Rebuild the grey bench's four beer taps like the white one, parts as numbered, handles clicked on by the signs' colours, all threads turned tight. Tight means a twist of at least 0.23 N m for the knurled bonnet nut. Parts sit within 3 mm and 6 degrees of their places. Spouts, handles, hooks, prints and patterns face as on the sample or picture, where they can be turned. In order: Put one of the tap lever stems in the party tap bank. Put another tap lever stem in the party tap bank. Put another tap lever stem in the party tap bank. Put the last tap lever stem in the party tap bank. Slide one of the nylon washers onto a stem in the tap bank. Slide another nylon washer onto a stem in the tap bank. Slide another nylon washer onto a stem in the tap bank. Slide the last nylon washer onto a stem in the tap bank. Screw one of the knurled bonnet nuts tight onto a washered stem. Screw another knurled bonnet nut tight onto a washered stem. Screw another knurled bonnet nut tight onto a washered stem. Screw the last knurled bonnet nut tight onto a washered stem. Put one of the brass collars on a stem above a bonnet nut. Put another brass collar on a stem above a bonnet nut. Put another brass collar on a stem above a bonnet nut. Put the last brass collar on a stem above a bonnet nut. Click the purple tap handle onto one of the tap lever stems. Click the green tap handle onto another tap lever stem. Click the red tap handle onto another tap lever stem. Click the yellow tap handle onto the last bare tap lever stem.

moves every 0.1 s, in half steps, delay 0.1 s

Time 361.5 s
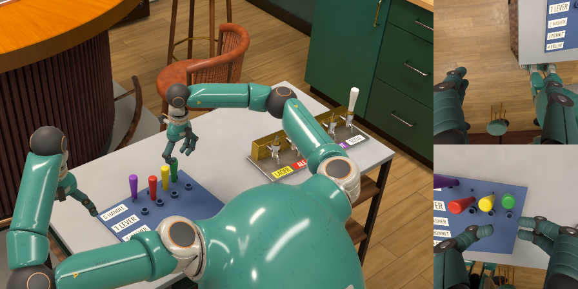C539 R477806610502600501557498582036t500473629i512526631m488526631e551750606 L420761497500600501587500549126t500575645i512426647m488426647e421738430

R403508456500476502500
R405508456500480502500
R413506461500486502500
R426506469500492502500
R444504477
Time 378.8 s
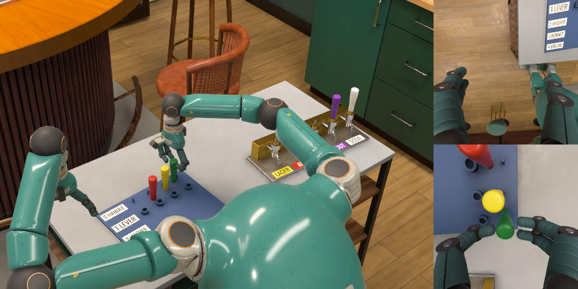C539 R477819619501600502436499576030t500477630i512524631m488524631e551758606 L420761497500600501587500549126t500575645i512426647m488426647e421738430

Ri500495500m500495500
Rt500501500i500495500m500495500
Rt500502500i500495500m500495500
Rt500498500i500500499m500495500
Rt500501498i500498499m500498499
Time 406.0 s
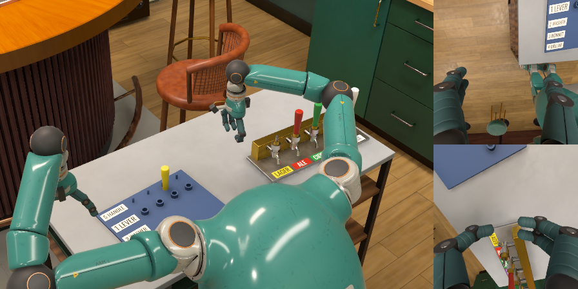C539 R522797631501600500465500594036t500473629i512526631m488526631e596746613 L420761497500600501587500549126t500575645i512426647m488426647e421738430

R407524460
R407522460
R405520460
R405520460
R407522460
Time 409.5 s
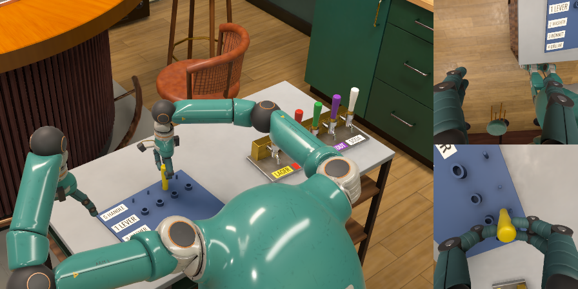C539 R471817609501600501466499594019t500481629i512516631m488516630e545758603 L420761497500600501587500549126t500575645i512426647m488426647e421738430

R520458507
R545458519m500490496
R570462528t500510496
R586466533m500490495
R592466534i500491496
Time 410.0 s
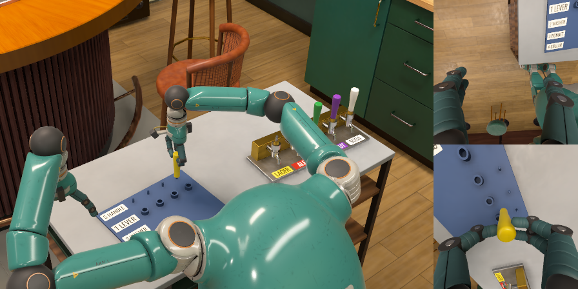C539 R485806615500600501466499594019t500481629i512516631m488516631e560752610 L420761497500600501587499549126t500575645i512426647m488426647e421738430

R592466536e592474522
R592466534i500491495m500489494
R592466534t500511495i500490495
R592470534
R590468536m500488494
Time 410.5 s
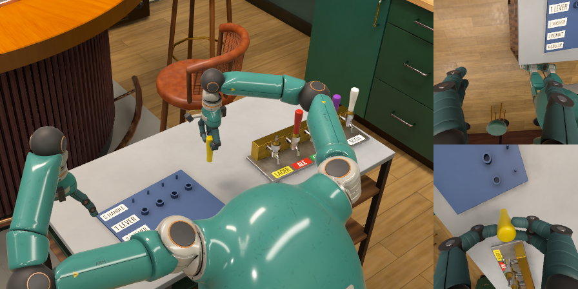C539 R509798623500600501466499594018t500481629i512516631m488516631e580747614 L420761497500600501587499549126t500575645i512426647m488426647e421738430

R592466536500498500500i500490494
R592464536
R592466534
R592468534
R590468536
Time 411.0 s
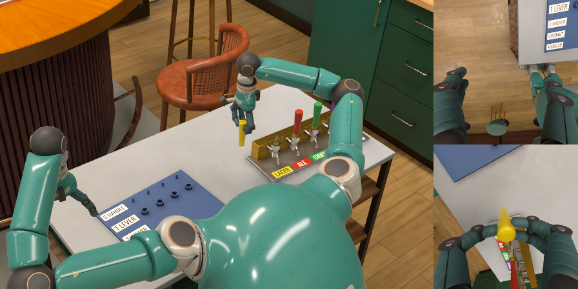C539 R534789632500600501465499594018t500481629i512516631m488516631e603743612 L420761497500600501587499549126t500575645i512426647m488426647e421738430

R590466536
R590468534e559482476
R582478531e551484475
R570490526
R547506519
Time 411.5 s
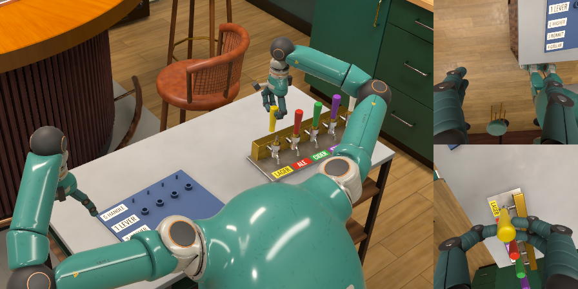C539 R558782641500600500465500594018t500481629i512516631m488516631e620739605 L420761497500600500587499549126t500575645i512426647m488426647e421737430

R525512510
R508514503t500512495i500489494m500487493
hold
hold
hold
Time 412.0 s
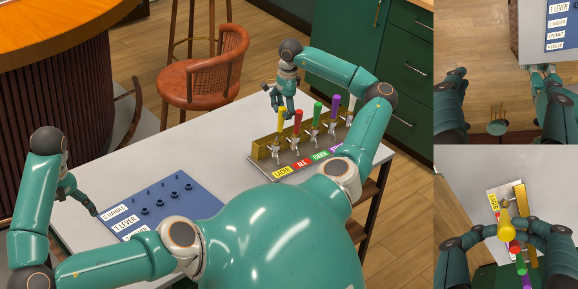C539 R563784643500600500465500594018t500481629i512516631m488516631e625740603 L420761497500600501587499549126t500575645i512426647m488426647e421738430

hold
R496504496506500498500t500517491i500485491m500483490
R490508493510500497500t500518490m500483489
R490512493508500499500t500519490i500483490m500482489
R494514496506500500500
R498514498
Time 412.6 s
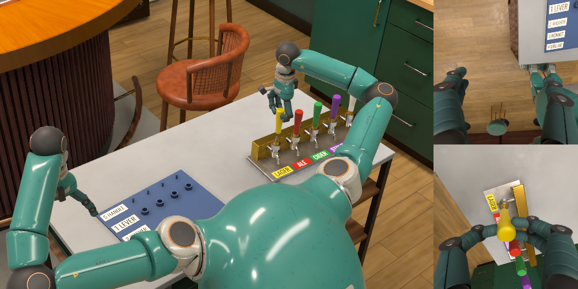C539 R561786642501600506465495594018t500481629i512516631m488516631e625740603 L420761496500600501587499549126t500575645i512426647m488426647e421738430

R500514500
R500514500
R500514500
R500518500
R500520500
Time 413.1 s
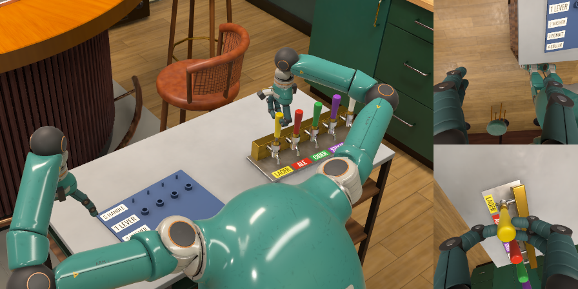C539 R561789642501600507465494594018t500481629i512516631m488516631e626741603 L420761497500600501587500549126t500575645i512426647m488426647e421738430

R500518500
R500514500t500514493i500487493m500485492
R500510500t500505498i500495498m500495498
R500508500t500499500i500501500m500501500
R500520500496500500500t500498500i500502500m500502500
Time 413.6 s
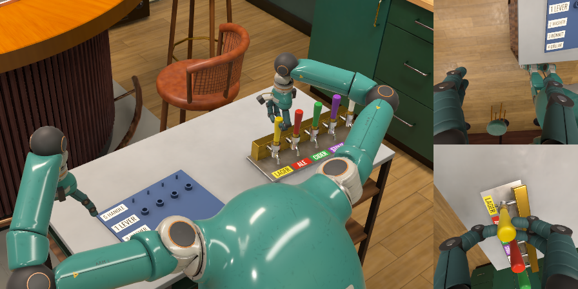C539 R561793642501600507465494594018t500481629i512516631m488517631e626742603 L420761496500600501587499549126t500575645i512426647m488426647e421738430

R500534502492500501500t500496500i500504500m500504500
R500542502490500501500t500495500i500504500m500504500
R500544502492500501500i500506500m500505500
R500544500t500498500
R500540500498500500500i500502499
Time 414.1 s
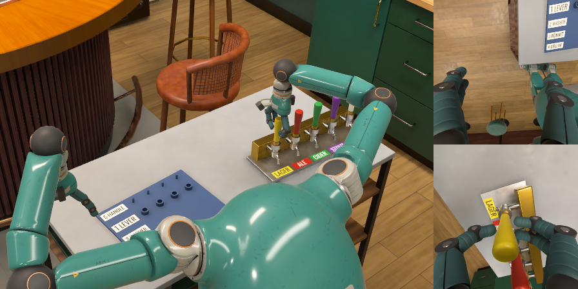C539 R561802642501600501465499594028t500476629i512521631m488521631e625745604 L420761497500600501587500549126t500575645i512426647m488426647e421738430

R500532500
R500526500
R500520500e500498500
R500518500
R502524500
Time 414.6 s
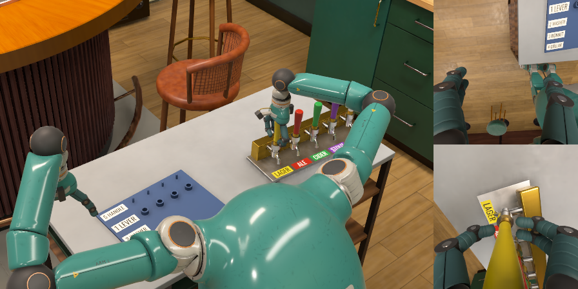C539 R561809642501600500465500594031t500475629i512523630m488523631e625747605 L420761496500600501587499549126t500575645i512426647m488426647e421738430

R502530500
hold
R504526498
R504518498
R504504500
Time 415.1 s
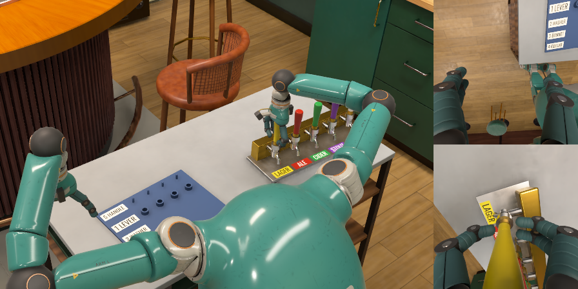C539 R561810642500600501465499594031t500475629i512523630m488523631e625747605 L420761496500600501587499549126t500575645i512426647m488426647e421738430

R504482500
R502456500
R500436500
R500436500t500505500i500496500m500495499
R500448500t500506500i500495500m500494499
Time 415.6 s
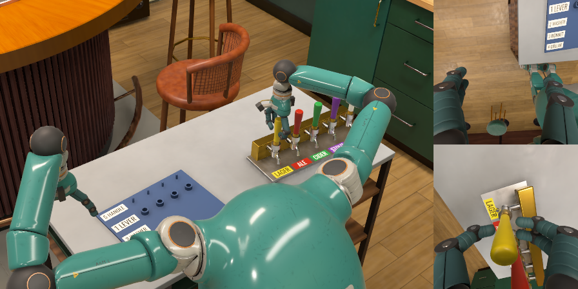C539 R561798642501600500465500594030t500476629i512522630m488523631e625744604 L420761496500600501587499549126t500575645i512426647m488426647e421738430

R500464500
R500482500t500503500i500495500m500495500
R500494500t500498500i500495500m500500501
Rt500501498i500498499m500498499
Rt500509494i500493496m500492496
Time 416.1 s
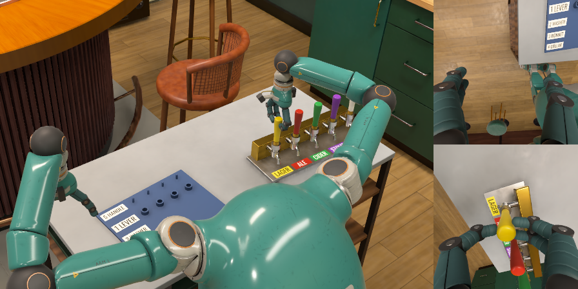C539 R561793642501600500465500594022t500479630i512517631m488518631e624743604 L420761497500600501587500549126t500575645i512426647m488426647e421738430

R500498500t500514492i500491495m500489494
R500496500t500510495i500493496m500492496
R500494500t500511494i500491495m500491495
R500492500t500513493i500490494m500489494
Rt500515491i500488493m500487493
Rt500516490i500486492m500486492
hold
Rt500519489i500483491m500483491
hold
R500496500
R500500500t500514492i500487493m500486493
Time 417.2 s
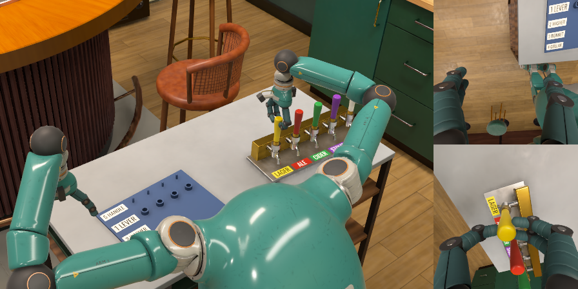C539 R561793642501600500465500594018t500482630i512517632m488517632e624742604 L420761497500600501587500549126t500575645i512426647m488426647e421738430

Rt500505498i500495498m500495498
Rt500499500i500501500m500501500
Rt500498500i500502500m500502500
Rt500496499i500504499m500504499
Rt500496499i500504499m500504499
Rt500495499i500505499m500505499
Rt500497500
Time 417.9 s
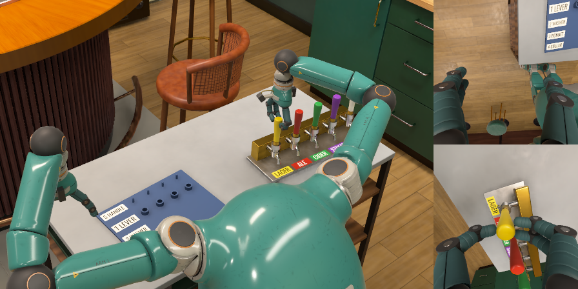C539 R561793642501600500465500594028t500477629i512521631m488522631e624743604 L420761497500600501587500549126t500575645i512426647m488426647e421738430

Rt500499501i500502500m500502500
hold
Rt500501500
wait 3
R500482500
R498462496t500496500i500504500m500504500
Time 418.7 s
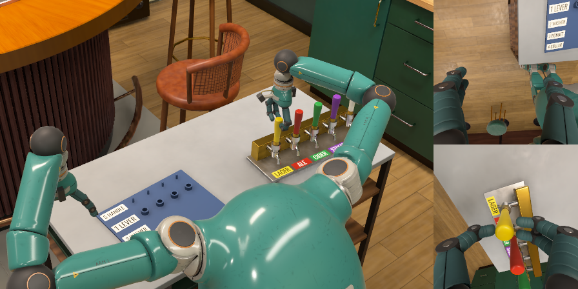C539 R561792642501600500465500594031t500476629i512523631m488523631e624742604 L420761497500600501587500549126t500575645i512426647m488426647e421738430

R485450483t500489503i500512505m500512505
R472452466t500486510i500518514m500518514
R461458452t500485514
R457464447t500490511e478482505
R465474456i500503503m500503503
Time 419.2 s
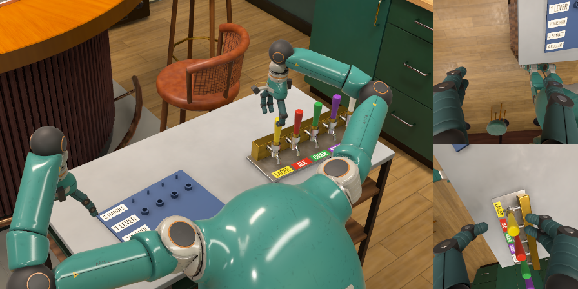C539 R553779633501600500465500594067t500458642i512542644m488542644e620738605 L420761497500600501587500549126t500575645i512426647m488426647e421738430

R476484469
R489494485
Rt500499499
hold
Rt500499500
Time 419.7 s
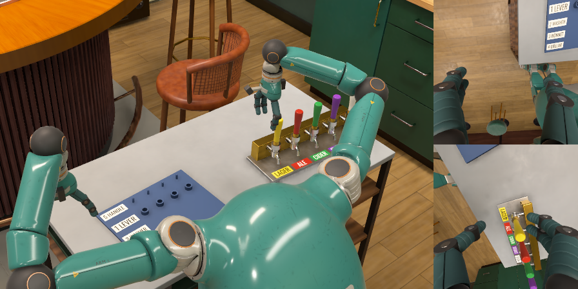C539 R550777629501600500465500594070t500457644i512543645m488543645e618737606 L420761497500600501587500549126t500575645i512426647m488426647e421738430

hold
hold
hold
hold
hold
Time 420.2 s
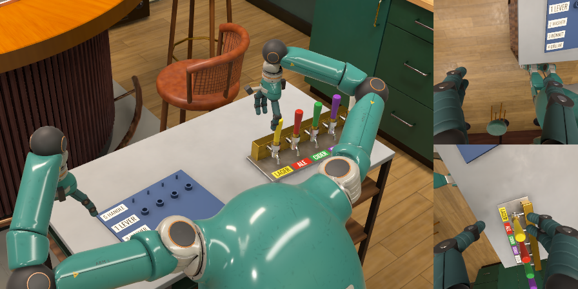C539 R550777629501600500465500594071t500456644i512543645m488543645e618737606 L420761497500600501587500549126t500575645i512426647m488426647e421738430

done
